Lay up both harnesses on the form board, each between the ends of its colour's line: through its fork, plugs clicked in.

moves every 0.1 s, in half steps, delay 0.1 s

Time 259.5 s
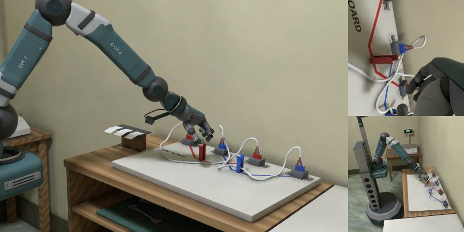C514 R529601578550579465558499581011t517528606i518565607m506543574e423501553

R403506526491478487500
R403506526493478488500
R426504520494484490500
R463500511497492496500
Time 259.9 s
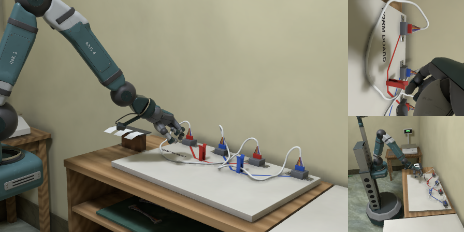C514 R506602584565570470543500591011t517528607i518565608m506543574e410496552

hold
hold
hold
R500502500
R502504501
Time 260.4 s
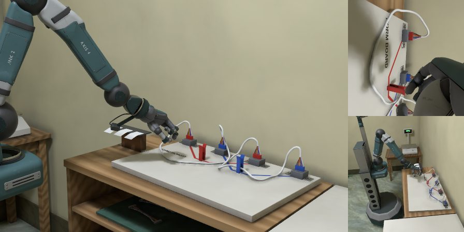C514 R504601585566569471541500591011t517528607i518565608m506543574e407495551

R514520502
R526540506
R528550507
R523550507
